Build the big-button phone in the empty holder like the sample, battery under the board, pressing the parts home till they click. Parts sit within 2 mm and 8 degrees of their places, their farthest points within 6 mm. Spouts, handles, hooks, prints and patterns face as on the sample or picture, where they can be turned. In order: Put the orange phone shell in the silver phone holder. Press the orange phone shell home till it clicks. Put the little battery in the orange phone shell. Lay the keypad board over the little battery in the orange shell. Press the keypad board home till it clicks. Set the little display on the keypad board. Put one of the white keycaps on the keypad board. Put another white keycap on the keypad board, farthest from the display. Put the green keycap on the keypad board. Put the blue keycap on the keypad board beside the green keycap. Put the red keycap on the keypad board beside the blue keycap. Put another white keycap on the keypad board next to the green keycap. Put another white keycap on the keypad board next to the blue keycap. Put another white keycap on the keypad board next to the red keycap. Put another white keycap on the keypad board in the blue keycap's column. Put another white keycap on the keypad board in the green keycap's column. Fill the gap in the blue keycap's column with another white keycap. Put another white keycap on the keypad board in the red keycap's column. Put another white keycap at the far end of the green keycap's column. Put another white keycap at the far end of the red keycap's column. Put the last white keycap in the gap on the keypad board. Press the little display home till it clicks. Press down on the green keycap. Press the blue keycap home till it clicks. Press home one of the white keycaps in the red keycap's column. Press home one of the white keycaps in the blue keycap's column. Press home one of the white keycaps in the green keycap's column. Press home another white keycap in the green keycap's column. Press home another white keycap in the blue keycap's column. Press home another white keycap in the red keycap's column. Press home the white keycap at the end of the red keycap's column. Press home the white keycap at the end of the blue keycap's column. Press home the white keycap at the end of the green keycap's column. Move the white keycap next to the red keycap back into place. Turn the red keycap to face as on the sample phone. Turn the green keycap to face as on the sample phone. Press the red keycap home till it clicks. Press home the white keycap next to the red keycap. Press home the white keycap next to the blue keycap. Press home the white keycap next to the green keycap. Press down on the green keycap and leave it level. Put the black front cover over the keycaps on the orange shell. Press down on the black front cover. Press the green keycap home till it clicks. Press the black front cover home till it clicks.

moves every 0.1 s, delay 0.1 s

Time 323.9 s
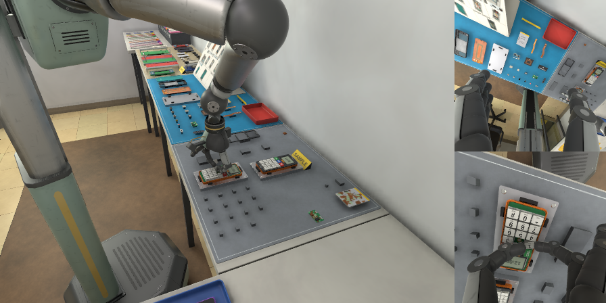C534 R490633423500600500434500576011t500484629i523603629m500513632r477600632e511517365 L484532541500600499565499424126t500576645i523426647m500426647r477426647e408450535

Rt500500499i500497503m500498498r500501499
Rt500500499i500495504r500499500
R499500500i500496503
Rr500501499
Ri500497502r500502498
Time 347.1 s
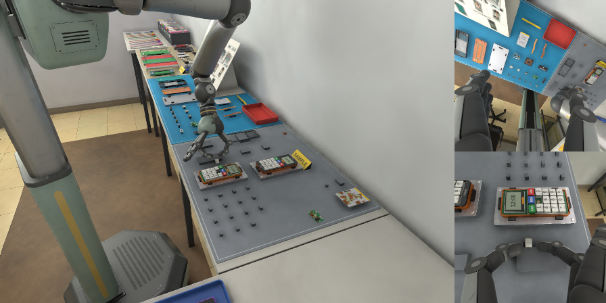C534 R490634439517577439408490462019t500481629i523603629m500517630r477602629e503518450 L484532541500600499565499424126t500576645i523426647m500426647r477426647e408450535

R499504499
R499504501
R499503500
R499503499
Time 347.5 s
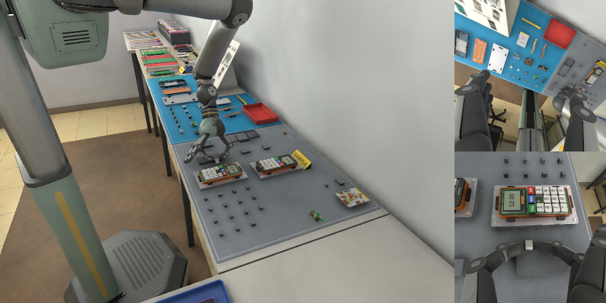C534 R491636438515578439408490463019t500481629i523603629m500517630r477602629e503518449 L484532541500600499565499424126t500576645i523426647m500426647r477426647e408450535

hold
Rt500500501
hold
R498501500500500501500
hold
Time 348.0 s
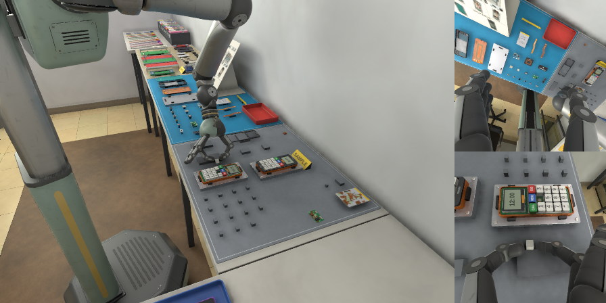C534 R491636438516578440408490463018t500482628i523603629m500517630r477602629e503519449 L484532541500600499565499424126t500576645i523426647m500426647r477426647e408450535

Rt500501501m500498500
Rt500504501m500495500
hold
Rt500504501m500495500
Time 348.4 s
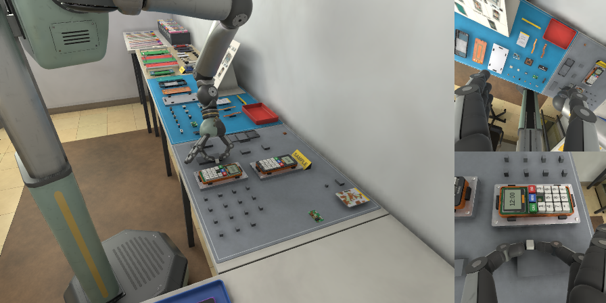C534 R491636438516578440408490463015t500483628i523603629m500515630r477602629e503519449 L484532541500600499565499424126t500576645i523426647m500426647r477426647e408450535

Rm500495500
Rt500504500m500495500
Rm500495500
Rt500500499m500499499
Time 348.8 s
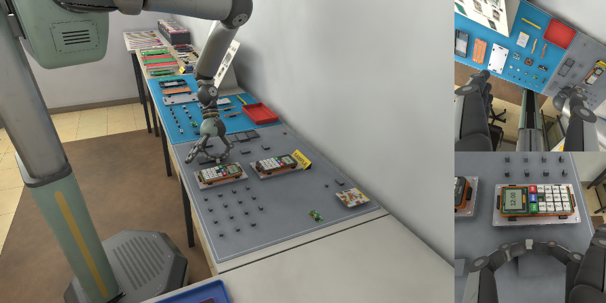C534 R491636438516578440408490463007t500485629i523603629m500510631r477602629e503519449 L484532541500600499565499424126t500576645i523426647m500426647r477426647e408450535

Rt500500499i500498501m500498498r500497502
Rt500502499i500497502m500497498r500496504
Rt500502500i500497503m500498499r500496503
R497501499i500496503r500496504
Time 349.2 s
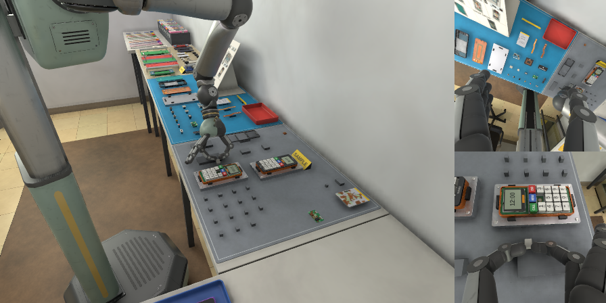C534 R491636438515578440408490463007t500485628i523600631m500509630r477600631e503519449 L484531541500600499565499424126t500576645i523426647m500426647r477426647e408450535

Ri500495504
Rr500497502
R497499499r500501499
R497497499
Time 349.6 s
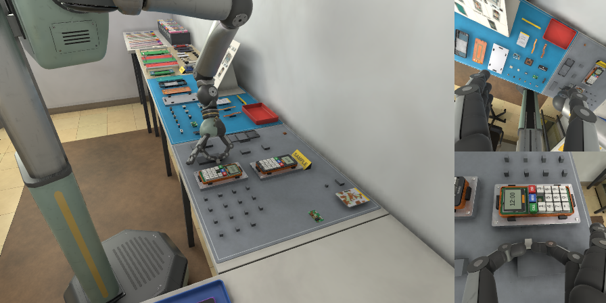C534 R491636438516578440408490463007t500485628i523596635m500509630r477596635e503519449 L484532541500600499565499424126t500576645i523426647m500426647r477426647e408450535

R498494499
R499492500
R499491500502501501500
R498492500504502501500
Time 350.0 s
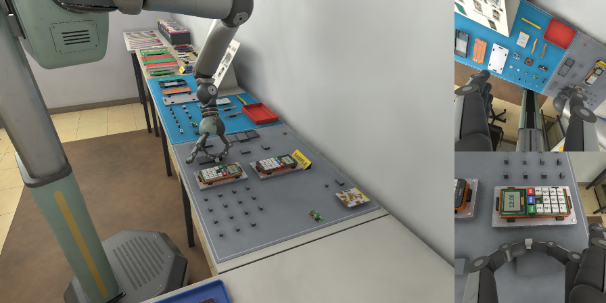C534 R491634438515578440408490463006t500485629i523595635m500509630r477595635e504517448 L484531541500600499565499424126t500576645i523426647m500426647r477426647e408450535

R498494499508504503500
R497495499512507504500
R496495499517510505500e526490446
R495496499521512506500e527498426
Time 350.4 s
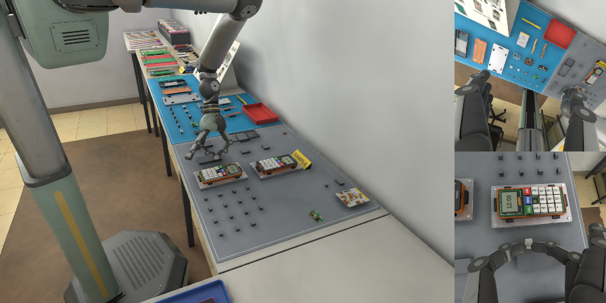C534 R490632438508585448406490468006t500485629i523595635m500509630r477596635e510512439 L484532541500600499565499424126t500576645i523426647m500426647r477426647e408450535

R495497498524513505500e521502416
R495498498526513504500e512501413
R494498498527514504500e502499414
R492498498527515503500e492504410
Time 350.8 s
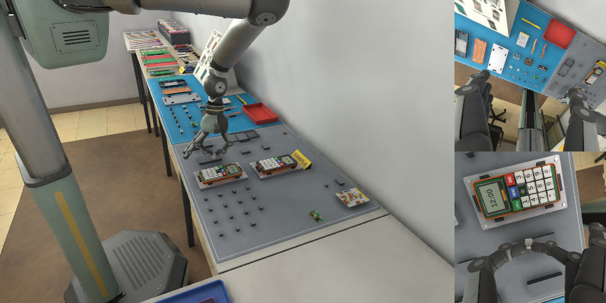C534 R487631439494598481402490483006t500485629i523595635m500509630r477596635e519511404 L484531540500600499565499424126t500576645i523426647m500426647r477426647e408450535

R491499499528514501500e479513409
R492500498528514499500e468516408
R493501497527514498500e464512425
R493502497526513497500
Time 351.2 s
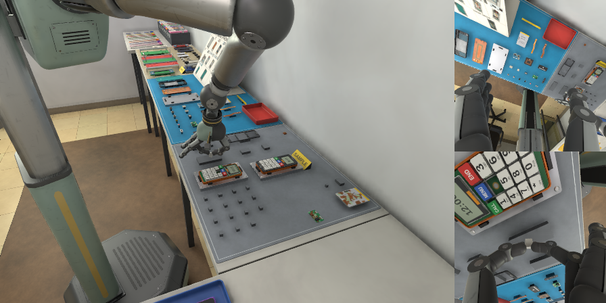C534 R483631440493595529400491504006t500485629i523595635m500509630r477596635e507516358 L484531540500600499565499424126t500576645i523426647m500426647r477426647e408451535

R493501499523512496500
R494502499520511496500e482509478
R494503499516508496500e487512487
R495503499512505496500
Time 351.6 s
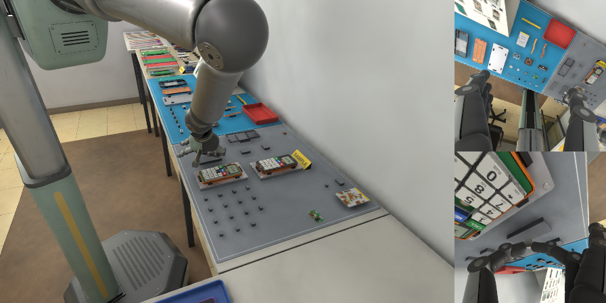C534 R482631440503583555402492518006t500485629i523595635m500509630r477596635e500518347 L484531541500600499565499424126t500576645i523426647m500426647r477426647e408451535

R496502500508503498500
R496502500504501499500
hold
hold
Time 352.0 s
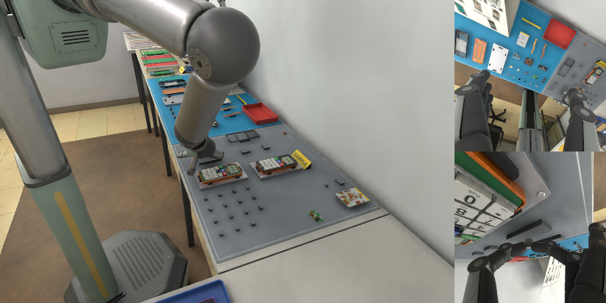C534 R481632440510576565403493522006t500485629i523595635m500509630r477596635e498522346 L484532541500600499565499424126t500576645i523426647m500426647r477426647e408450535

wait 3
R498499500
hold
hold
R497500502500506500500
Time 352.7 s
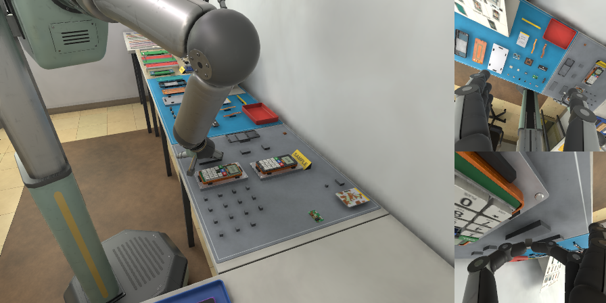C534 R480632440509575565403493522006t500485629i523595635m500509630r477596635e498522346 L484532541500600499565499424126t500576645i523426647m500426647r477426647e408450535

R495501504500511500500
R493502505500512500500
R494502504500512499500
R495503503501510499500
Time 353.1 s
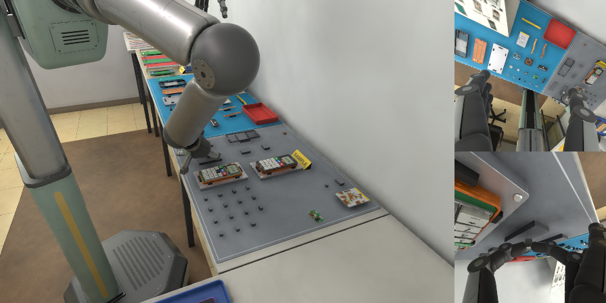C534 R479633442519576563407493537006t500485629i523595635m500509630r477596635e499526349 L484532541500600499565499424126t500576645i523426647m500426647r477426647e408450535

R496503502501506500500
R498503501500503500500
R499503500
R499502500
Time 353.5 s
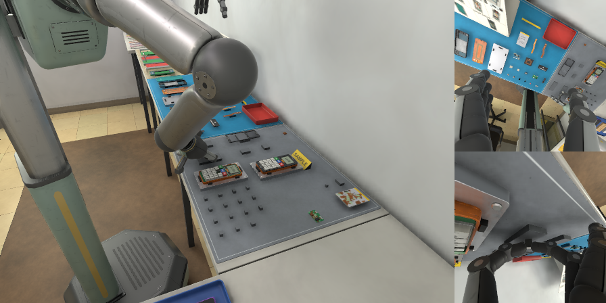C534 R478635442524575561411493544006t500485629i523595635m500509630r477596635e499532352 L484532541500600499565499424126t500576645i523426647m500426647r477426647e408450535

R499501500
hold
hold
hold
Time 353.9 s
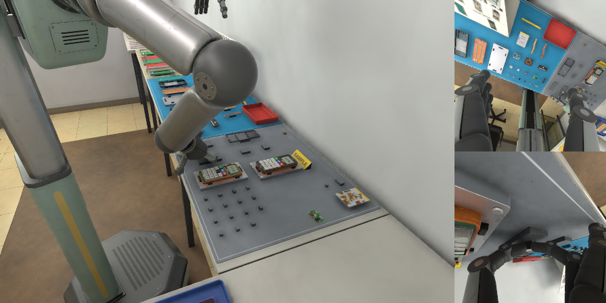C534 R478635442524575561411493544006t500485629i523595635m500509630r477596635e499533352 L484532541500600499565499424126t500576645i523426647m500426647r477426647e408450535

Rm500499500r500501499
Rt500499500m500499500r500501500
Rm500501500
Rr500501499
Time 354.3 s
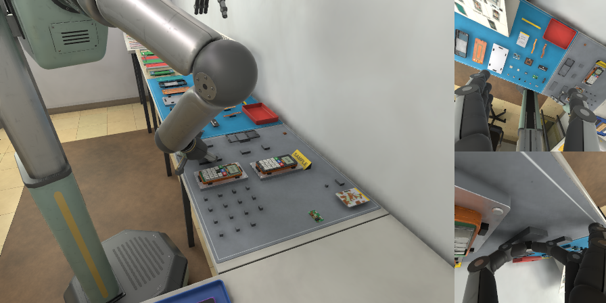C534 R478635442524575561411493544006t500485629i523595635m500509631r477595636e499532352 L484532541500600499565499424126t500576645i523426647m500426647r477426647e408450535

Rt500497500i500502498m500505500r500503498
Rt500494500i500505496m500508500r500505496
Rt500496500i500506496r500505496
Rt500498500i500505496r500504496
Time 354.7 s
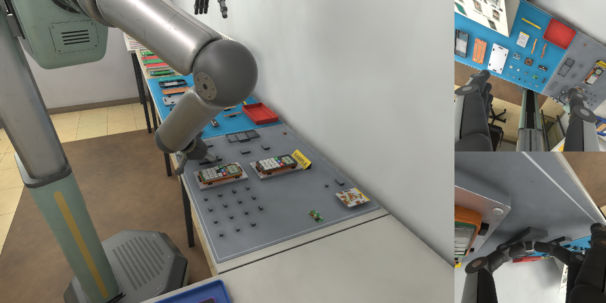C534 R478635442524575561411493544016t500481629i523598633m500514631r477599633e499532352 L484532541500600499565499424126t500576645i523426647m500426647r477426647e408450535

hold
Rr500502498
Rt500501500i500501499
hold
hold
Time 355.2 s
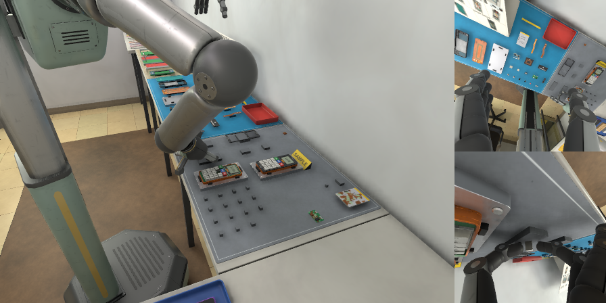C534 R478635442524575561411493544019t500481629i523602629m500517631r477600632e499532352 L484532541500600499565499424126t500576645i523426647m500426647r477426647e408450535

R499497500
R499494500r500503497
R499493500499500500500
R498494500496500501500
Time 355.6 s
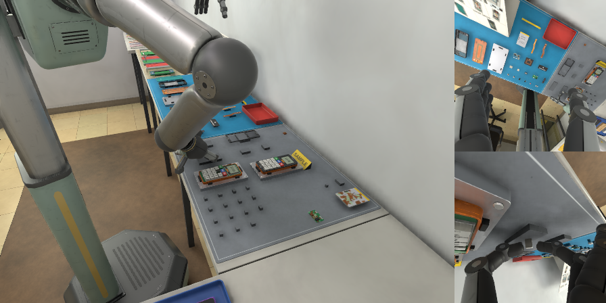C534 R478634442524575561411493544019t500481629i523602629m500517631r477600631e499532352 L484532541500600499565499424126t500576645i523426647m500426647r477426647e408450535

R497495501491500504500
R498496501487499506500
R498497501485499507500e513485511
R498498501484500507500
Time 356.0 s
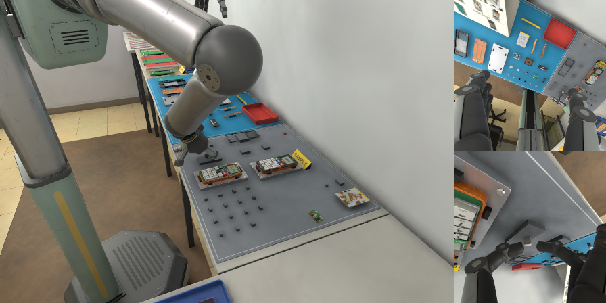C534 R478632442519585550410494544019t500481629i523602629m500517631r477600631e500527351 L484532541500600499565499424126t500576645i523426647m500426647r477426647e408450535

R498499500483500507500
R498499499483499507500
R499499499483499507500
R499499499482500507500
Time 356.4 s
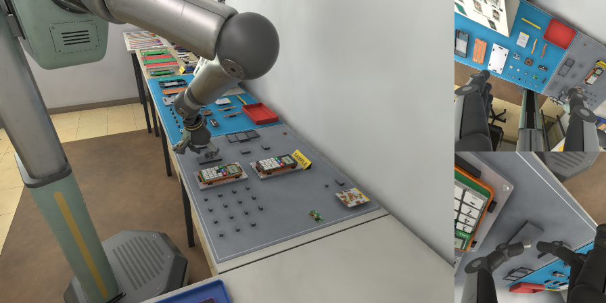C534 R478632441510596528410496544019t500481629i523602629m500517631r477600631e507525361 L484532541500600499565499424126t500576645i523426647m500426647r477426647e408451535

R499499500481500506500
R499499500483500506500
R499499500488500504500
R498500499493500502500e505498522
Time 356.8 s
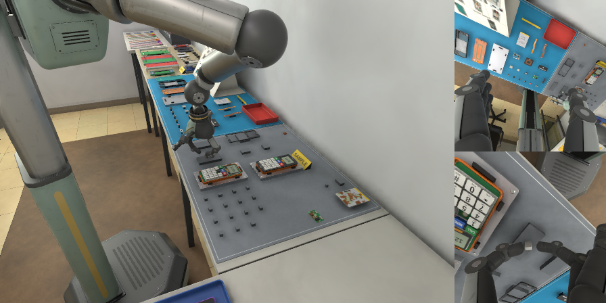C534 R478632441501600504410499544019t500481629i523602629m500517631r477600631e514526381 L484532541500600499565499424126t500576645i523426647m500426647r477426647e408450535

hold
R498499500
hold
hold
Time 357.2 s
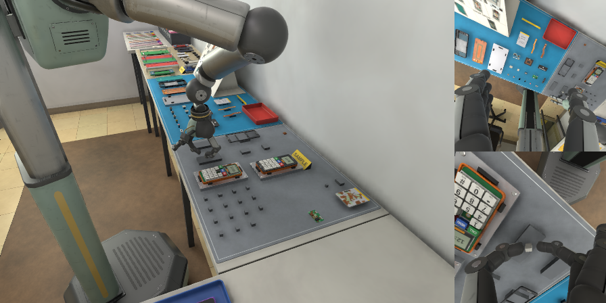C534 R478632440500600500410500544019t500481629i523602629m500517631r477600631e515525386 L484531540500600499565499424126t500576645i523426647m500426647r477426647e408450535

hold
hold
R499498500499500501500
R499498501496500502500
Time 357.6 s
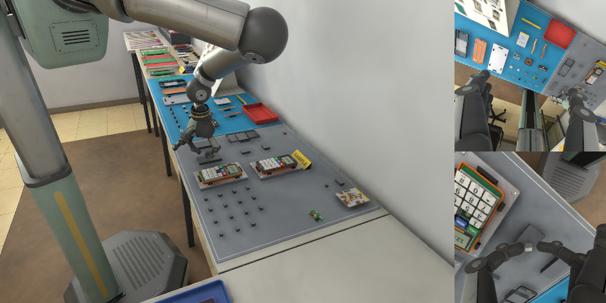C534 R478632440500600499410500544019t500481629i523602629m500517631r477600631e516525387 L484532541500600499565499424126t500576645i523426647m500426647r477426647e408450535

R500498503491498506500
R501499505485497509500
R501500506479496512500e504492558
R501500507476496514500e500486574
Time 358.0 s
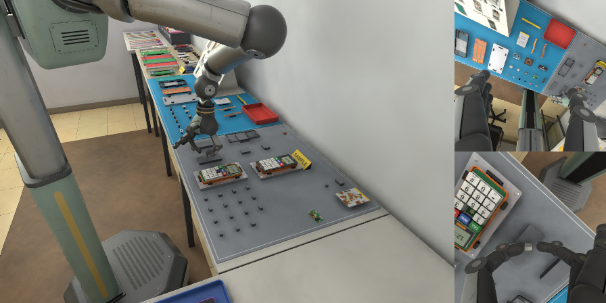C534 R478632441490598482409498541019t500481629i523602629m500517631r477600631e516525396 L484531540500600499565499424126t500576645i523426647m500426647r477426647e408450535

R502499507477496512500e493488572
R501499505481497510500e488497559
R500499502488498506500e490500537
R499500500494499503500
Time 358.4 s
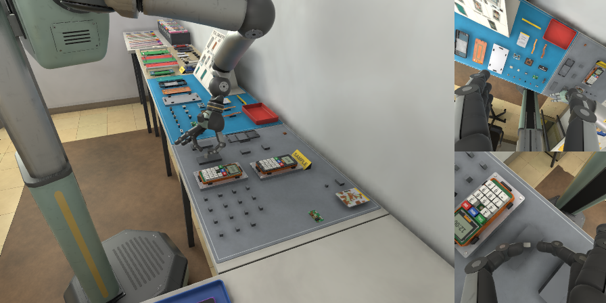C534 R480632443476585452407495538019t500481629i523602629m500517631r477600631e514521424 L484532541500600499565499424126t500576645i523426647m500426647r477426647e408450535

R499500499e497499509
Re498499506
hold
hold
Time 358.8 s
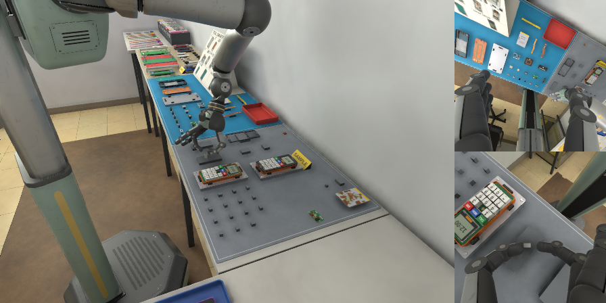C534 R480632443475583449407495537019t500481629i523602629m500517631r477600631e513521429 L484531540500600499565499424126t500576645i523426647m500426647r477426647e408450535

R500500500
R500501499
R500504498
R500506498
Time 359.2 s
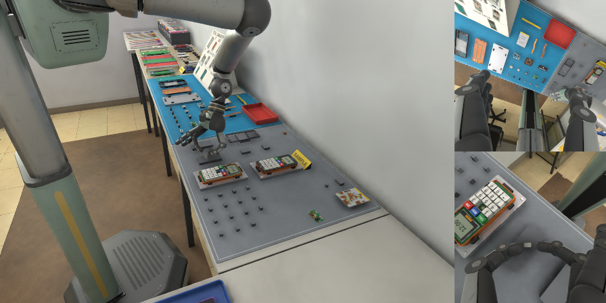C534 R480633443475583450407495537019t500481629i523602629m500517631r477600631e513521429 L484532541500600499565499424126t500576645i523426647m500426647r477426647e408450535

R499505500
R499504500
R498503500
hold
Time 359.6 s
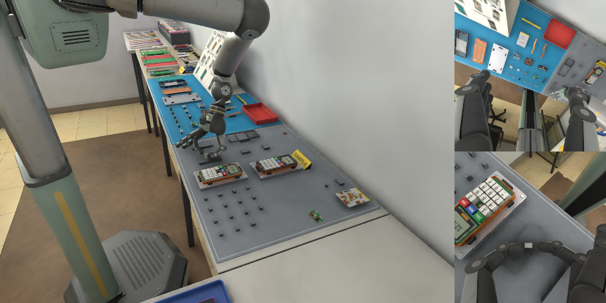C534 R480635443475583450407495537019t500481629i523602629m500517631r477600631e512522429 L484532541500600499565499424126t500576645i523426647m500426647r477426647e408450535

R499500499
hold
hold
hold
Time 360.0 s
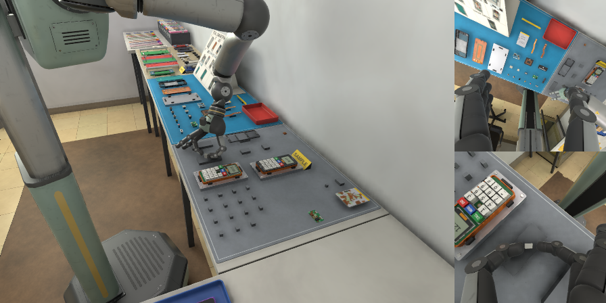C534 R480635443475583450407495537019t500481629i523602629m500517631r477600631e512523429 L484532541500600499565499424126t500576645i523426647m500426647r477426647e408450535

hold
hold
R499499500
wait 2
Rt500503500m500496500r500502498
Rt500505500m500495500
Rm500495500
Rt500504500m500495500r500503497
Rt500503500m500495500
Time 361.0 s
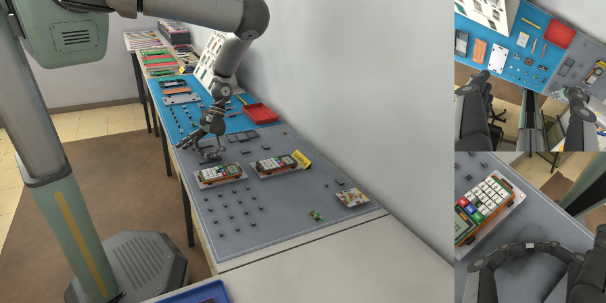C534 R480635443475583450407495537011t500485629i523602629m500513631r477599632e512523429 L484532541500600499565499424126t500576645i523426647m500426647r477426647e408450535

Rt500499499i500499501m500498498r500502498
Rt500499499i500496503m500499498r500501499
Ri500495504r500501499
Rt500502499i500496504m500498499r500501499
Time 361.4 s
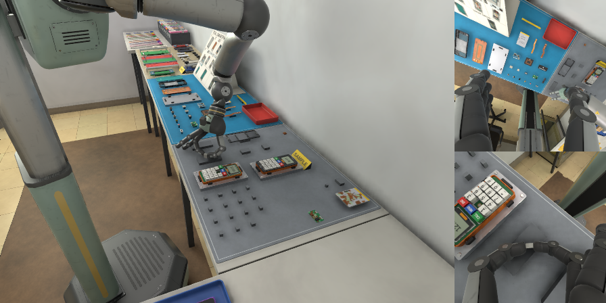C534 R480635443475583450407495537010t500484629i523601630m500512630r477598633e512523429 L484532541500600499565499424126t500576645i523426647m500426647r477426647e408450535

Ri500497503m500498500r500501499
Ri500497502
R499498500i500499500
R499496500i500499501
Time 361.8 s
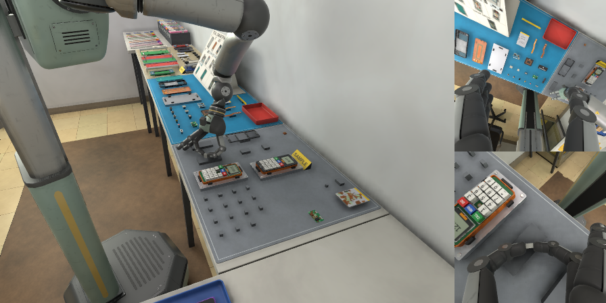C534 R480635443475583450407495537009t500485629i523596635m500512631r477596635e512523429 L484532541500600499565499424126t500576645i523426647m500426647r477426647e408450535

R499495499502500499500
R499496499506500498500
R499497499511501496500i500501499
R500497498516501493500
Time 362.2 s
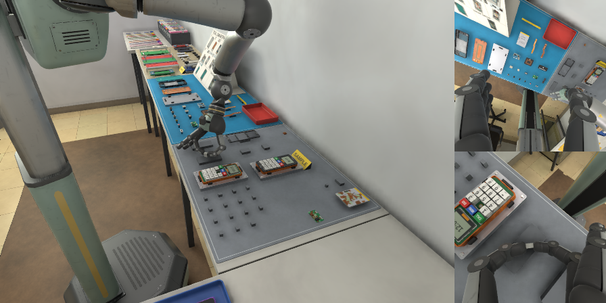C534 R480634443476585453407495537009t500485629i523596635m500512631r477596635e513521426 L484532541500600499565499424126t500576645i523426647m500426647r477426647e408450535

R499498498520501491500
R498498498523501491500i500499500
R498498498524502491500
R499499497523502490500e498506437
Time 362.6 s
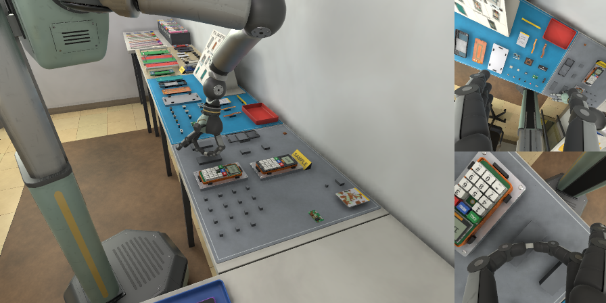C534 R480634443486597480407495537009t500485629i523597634m500512631r477596635e518517407 L484532541500600499565499424126t500576645i523426647m500426647r477426647e408450535

R499500497523501490500
R499500498524501490500
R499500498524501490500e477510429
R499501498522501491500e471513434
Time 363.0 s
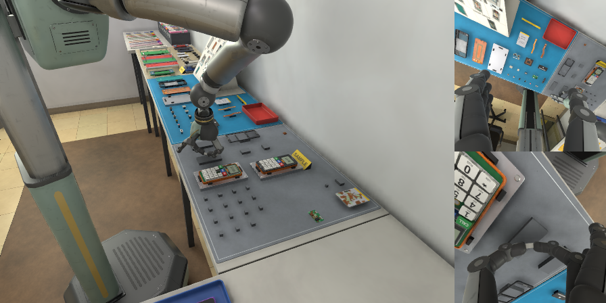C534 R480634443500599516407494537009t500485629i523595635m500512631r477596635e515520379 L484531541500600499565499424126t500576645i523426647m500426647r477426647e408451535

R500501497520501491500
R500501497518501491500
R501501498515500493500
R501502499510500495500
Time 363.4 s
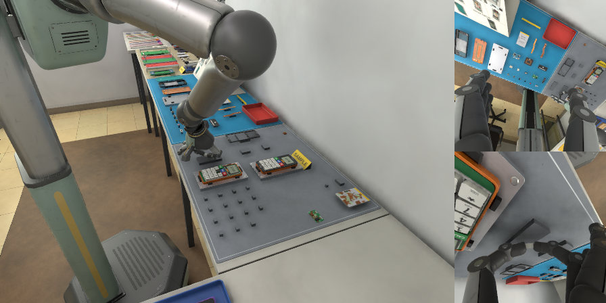C534 R480634443513589544408495538009t500485629i523595635m500512631r477596635e505524356 L484531540500600499565499424126t500576645i523426647m500426647r477426647e408451535

R500502500505500497500
hold
hold
R498499500501500500500
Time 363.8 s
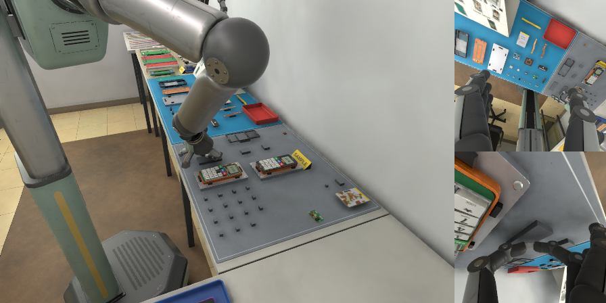C534 R481635443516584551407495538009t500485629i523595635m500512631r477596635e503525354 L484532541500600499565499424126t500576645i523426647m500426647r477426647e408451535

hold
hold
R499500500
hold
